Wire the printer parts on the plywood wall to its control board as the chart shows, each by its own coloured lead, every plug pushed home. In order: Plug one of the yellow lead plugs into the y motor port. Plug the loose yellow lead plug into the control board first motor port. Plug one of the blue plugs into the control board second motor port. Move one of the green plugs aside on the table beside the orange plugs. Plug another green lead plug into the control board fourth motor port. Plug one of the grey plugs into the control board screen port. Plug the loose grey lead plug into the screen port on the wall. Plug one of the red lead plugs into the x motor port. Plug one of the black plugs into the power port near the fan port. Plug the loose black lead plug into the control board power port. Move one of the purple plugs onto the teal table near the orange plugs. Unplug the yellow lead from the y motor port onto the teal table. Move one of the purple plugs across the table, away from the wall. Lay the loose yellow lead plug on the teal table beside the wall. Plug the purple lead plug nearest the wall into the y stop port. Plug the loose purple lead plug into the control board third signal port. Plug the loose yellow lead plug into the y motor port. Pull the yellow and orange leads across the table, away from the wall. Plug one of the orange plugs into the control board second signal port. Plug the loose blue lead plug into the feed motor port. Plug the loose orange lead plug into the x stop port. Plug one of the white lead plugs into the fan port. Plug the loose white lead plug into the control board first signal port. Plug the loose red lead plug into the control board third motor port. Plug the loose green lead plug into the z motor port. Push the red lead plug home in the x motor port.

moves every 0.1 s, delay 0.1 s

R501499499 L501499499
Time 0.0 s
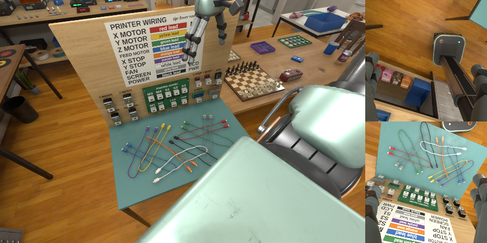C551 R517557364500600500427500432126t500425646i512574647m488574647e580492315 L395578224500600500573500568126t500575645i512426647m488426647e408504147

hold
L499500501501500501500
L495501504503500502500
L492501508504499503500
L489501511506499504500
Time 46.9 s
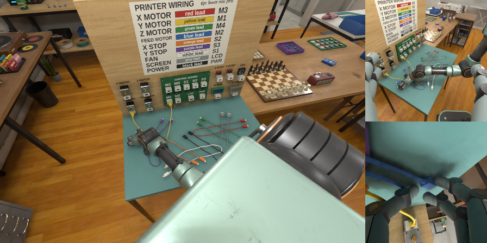C551 R438680366451573547419481445013t500482646i512520647m488504645e522628282 L412546279570529565568500427126t500575645i512426647m488426647e404487182

Rt500505500i500494500m500496501
Rt500506500i500494500m500495500
Rt500506498i500494498m500496498
Rt500516492i500485494m500489494
Rt500525484i500476488m500482488
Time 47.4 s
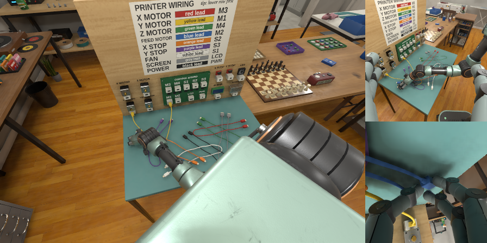C551 R438680366451573547419481445004t500489646i512517648m488502647e522628282 L412546279570529565568500427126t500575645i512426647m488426647e404487182

Rt500526483i500473487m500482488
Rt500525484i500471486m500483489
Rt500523486m500484491
hold
Rm500498496
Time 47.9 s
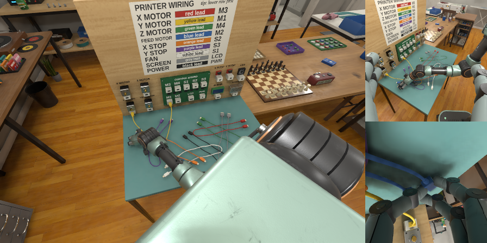C551 R438680366451573547419481445000t500493643i512517647m488496643e522628282 L412546279570529565568500427126t500575645i512426647m488426647e404487182

Rm500503498
hold
Rt500522487m500498497
Ri500469485
hold
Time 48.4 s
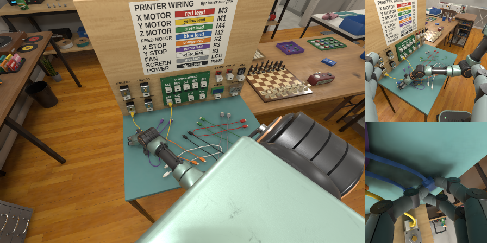C551 R438680366451573547419481445000t500495642i512518648m488501642e522628282 L412546279570529565568500427126t500575645i512426647m488426647e404487182

hold
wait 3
R502486501500501501500
R506471503499503501500
R518460510498507502500
R532457517497511503500
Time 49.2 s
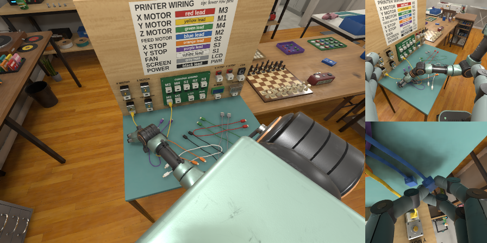C551 R440673367451573548417480447000t500495642i512519648m488501642e523628281 L412547279570529565568500427126t500575645i512426647m488426647e405487182

R542461523496513504500
R549465527495514504500
R553473529495513505500
R554480530496513505500
R556489531496514505500
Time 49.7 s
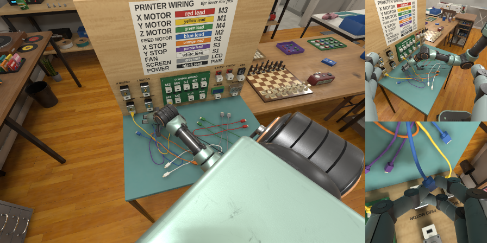C551 R463655380458574553410470469000t500495642i512519648m488501642e540629292 L412546279570529565568500427126t500575645i512426647m488426647e404487182

R555497530497514505500
R556508530497514505500
R554516530497515505500
R547521532497516506500
R540522533497517507500
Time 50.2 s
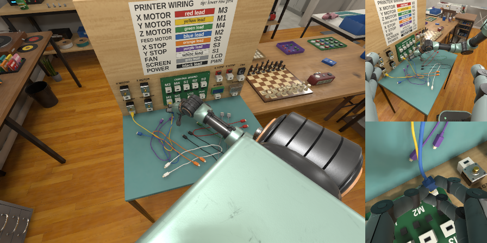C551 R492658397466574558408460496000t500495642i512519648m488501642e567619306 L412546279570529565568500427126t500575645i512426647m488426647e404487182

R522515531498512505500
R505506528499507503500
R498500517
R499499505
hold
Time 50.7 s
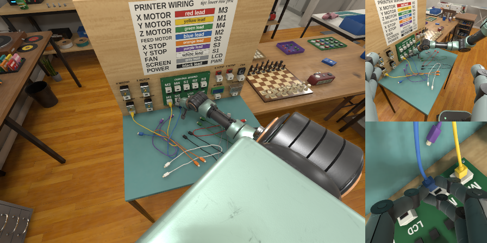C551 R499664410470573561412454512000t500496642i512519648m488501642e568616312 L412547279570529565568500427126t500575645i512426647m488426647e404487181

hold
hold
hold
hold
hold
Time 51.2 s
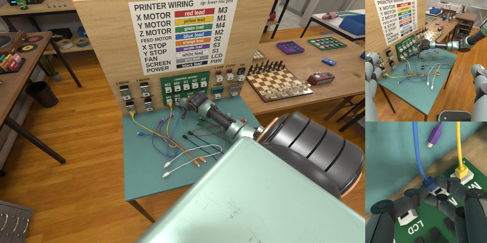C551 R499664410470573561412454511000t500496642i512519648m488501642e567616313 L412546279570529565568500427126t500575645i512426647m488426647e404487182

hold
hold
R500498502500499501500
R498497506500498502500
R498497508500498502500
R498497507
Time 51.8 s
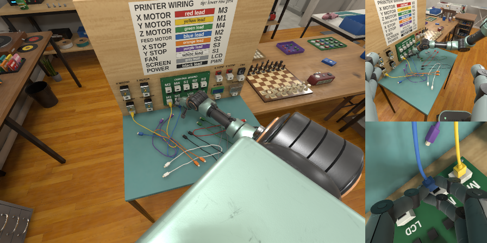C551 R498664412467573560412453510000t500496642i512519648m488501642e567615314 L412546279570529565568500427126t500575645i512426647m488426647e404487182

R499498505
R499499504
R500499504
R499499504
R499499506
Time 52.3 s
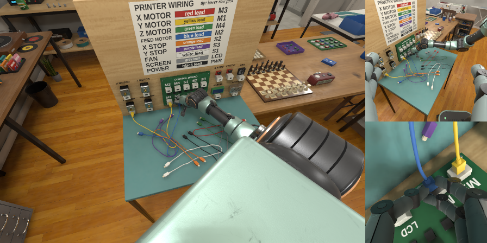C551 R498663415467573560413452509000t500496642i512519648m488501642e565615316 L412546279570529565568500427126t500575645i512426647m488426647e404487182

R498499507
R498500509
R498500509
R498500510
R499501509m500495497
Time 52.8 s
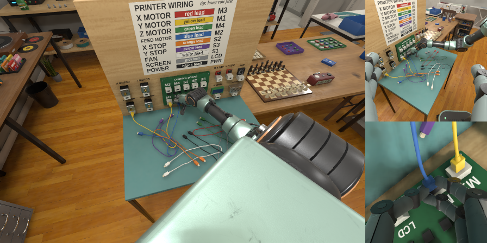C551 R497663417467573560413452509000t500496642i512519648m488501641e563615318 L411546279570529565568500427126t500575645i512426647m488426647e404487183

R499501509m500493496
Rm500491494
R500500505m500489493
R501500502m500488492
Rm500494497
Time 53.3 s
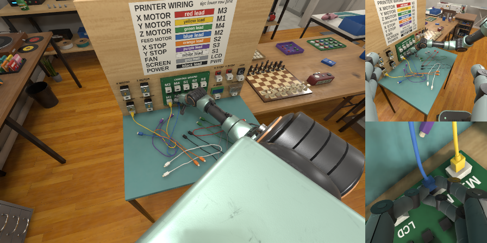C551 R497663417467573560413452509000t500496642i512519648m488500640e562615318 L411546279570529565568500427126t500575645i512426647m488426647e404487183

hold
hold
R500500502
Rt500504497i500491497m500498499
Rt500487499i500511500
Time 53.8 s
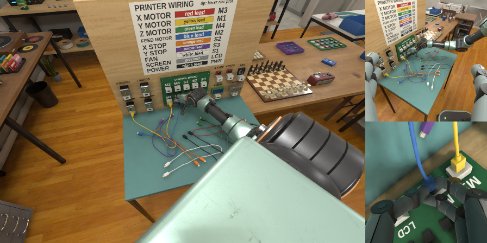C551 R497663417467573560413452509000t500496642i512519648m488500640e563615317 L412546279570529565568500427126t500575645i512426647m488426647e404487182

Rt500489497i500513500
Rt500487498i500513499m500498499
Rt500495501i500505500m500498500
Rt500500502i500496500
Rt500503502i500493500m500501501
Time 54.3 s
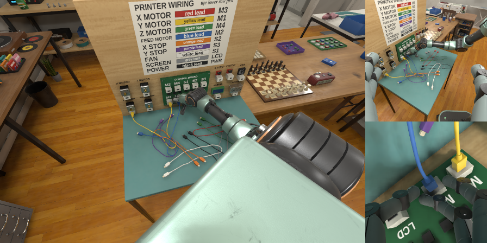C551 R497664417467573560413452509014t500483640i512531648m488496638e563615317 L412546279570529565568500427126t500575645i512426647m488426647e404487182

Ri500494500
Rt500502501m500503501
Rm500503501
Rm500503501
Rm500504501
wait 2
Rm500503503
R501494493t500492503i500496499m500527509
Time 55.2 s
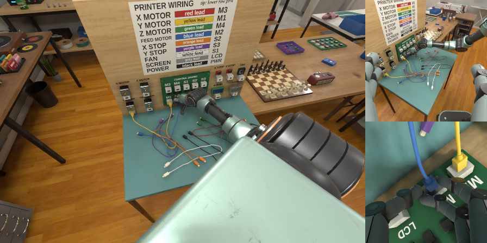C551 R497664417467573560413452510008t500486642i512524648m488498638e563615317 L412546279570529565568500427126t500575645i512426647m488426647e404487181

R504486481500499500500m500532510
R509482465501497498500m500529507
R512483450502493494500m500509502
R514488438504490491500m500497499
R513493435504488490500m500493499
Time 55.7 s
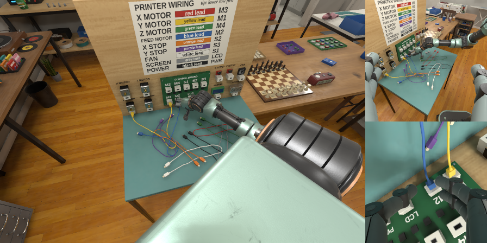C551 R501657400467573560410457503028t500478645i512521647m488527648e576612312 L412546279570529565568500427126t500575645i512426647m488426647e404487181

R512496434505487490500
R511497437505487489500
R510498444506487489500
R508498460506488490500
R505499477505491493500
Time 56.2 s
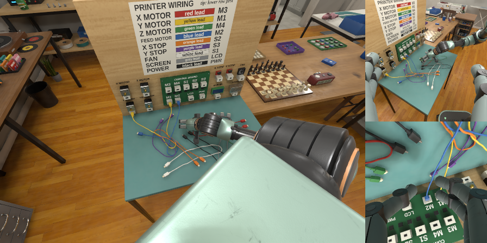C551 R507655367467573560406478476025t500478645i512521647m488521647e597602298 L412546279570529565568500427126t500575645i512426647m488426647e404487182

R502499491502495497500
hold
hold
hold
R501499499
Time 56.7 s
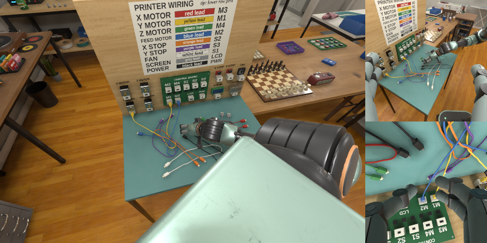C551 R507655365467573560406481471025t500478645i512521647m488521647e598601297 L412547279570529565568500427126t500575645i512426647m488426647e404487182

B500499500
B497494504
B492483510
B486470516
B482459522
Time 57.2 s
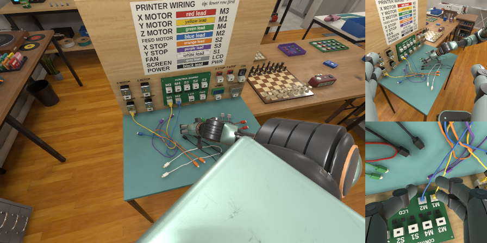C551 R508655365467573560406481471025t500478645i512521647m488521647e599601297 L412547279570528565568499427126t500575645i512426647m488426647e405487183

B478451527
B475443531
B473440532
B474441532
B475445531
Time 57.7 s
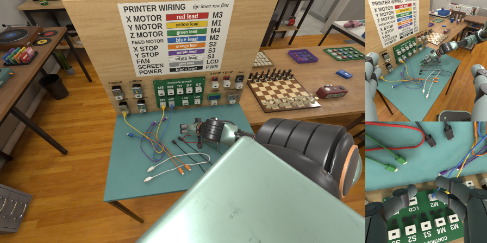C551 R507655365467573560406481471025t500478645i512521647m488521647e595601295 L412546279570529565568500427126t500575645i512426647m488426647e400487182

B478451527
B482458523
B486467518
B491480512
B496492505
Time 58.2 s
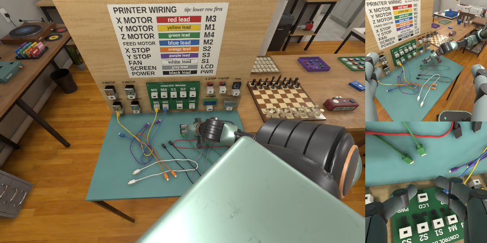C551 R506655365466573559406480471025t500478645i512521647m488521647e596601296 L411546279570529565568500427126t500575645i512426647m488426647e401487182

hold
hold
hold
hold
hold
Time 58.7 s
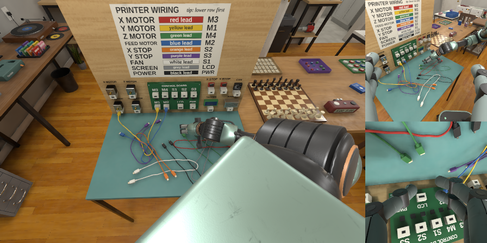C551 R507655365467573560406481471025t500478645i512521647m488521647e599601298 L412547279570529565568500427126t500575645i512426647m488426647e405487182

hold
hold
hold
hold
hold
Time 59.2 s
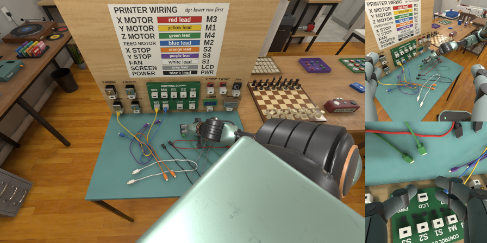C551 R507655365467573560406481471025t500478645i512521647m488521647e598601297 L412546279570529565568500427126t500575645i512426647m488426647e404487182

R501502499 L502502499
R501509499e500510499 L502508499e500509501
R501517499e500518500 L501517499e500518501
R500523499e499524499 L500523499e499523501
R500525500e498527496 L500526499e498524501
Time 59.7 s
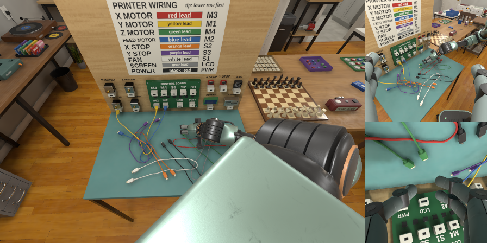C551 R507656365467573560406481471025t500478645i512521647m488521647e598601297 L412547279570529565568500427126t500575645i512426647m488426647e404486182

R500524500e498525497 L500525499e498523501
R500517499e501519502 L501518499e501520500
R501510499e503512507 L501510498e503516499
hold
R501499499
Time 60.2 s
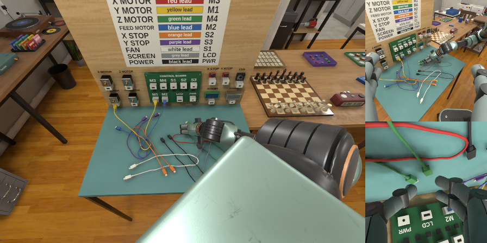C551 R507655365467573560406481471025t500478645i512521647m488521647e598601297 L412546279570529565568500427126t500575645i512426647m488426647e404487182

hold
hold
R500501500
R497505504
R494509508500501500500
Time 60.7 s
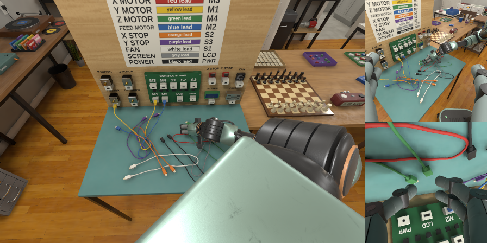C551 R507656365467573559406481471025t500478645i512521647m488521647e598601297 L412546279570529565568500427126t500575645i512426647m488426647e404487182

R492512510
R492514511501502500500
R493515509
R495513506
R498510503
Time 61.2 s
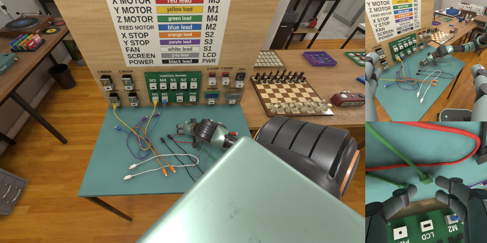C551 R503664371468573561406481473025t500478645i512521647m488521647e587614290 L412546279570529565568500427126t500575645i512426647m488426647e404487182

R500507501
R500503500
hold
hold
hold
Ri500483496m500483496
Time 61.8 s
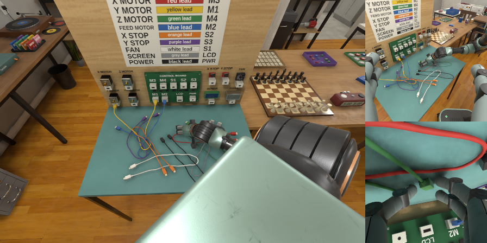C551 R502665372468573561406481473025t500478645i512521647m488521647e585615289 L412546279570529565568500427126t500575645i512426647m488426647e404488182

Rt500508500i500480492m500481493
Rt500520496i500480491m500481493
Ri500482490m500488495
Ri500482489
hold
